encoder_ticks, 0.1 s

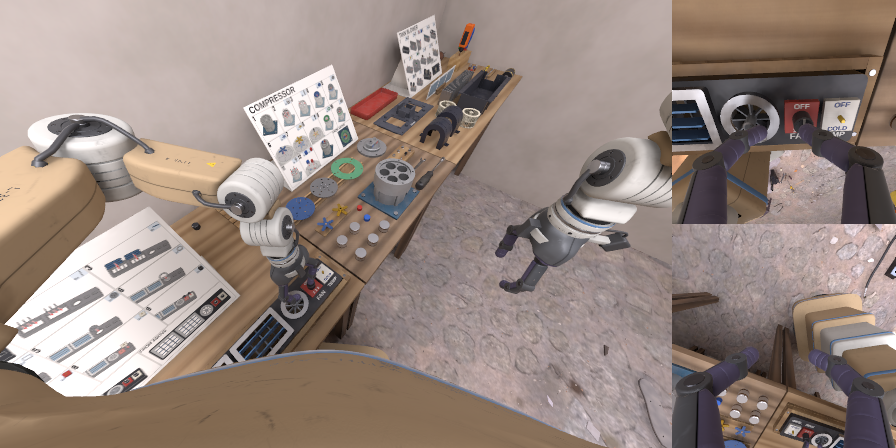R joints 112 51 -103 133 -83 12 3, 296 -303 211, 0 0 -100, -98 21 0, 50, tips 0 -34 146, 0 33 146. L joints 83 17 -103 113 -70 -9 -30, 274 98 75, -7 -15 -99, 83 -56 2, 31, tips 0 23 144, 0 -25 147. Torso joints 569. Base. Camera 89 4 609, 58 5 -81, 8 -100 0
3323,2629,873,3557,1099,2188,2079,50,0,-34,146,0,33,146,2992,2239,878,3335,1251,1943,1706,31,0,23,144,0,-25,147,569,0,0,2048

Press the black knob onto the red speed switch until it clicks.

3325,2628,874,3556,1098,2190,2079,51,0,-34,146,0,33,146,2996,2235,881,3331,1242,1963,1709,35,0,27,147,0,-24,147,568,0,0,2048
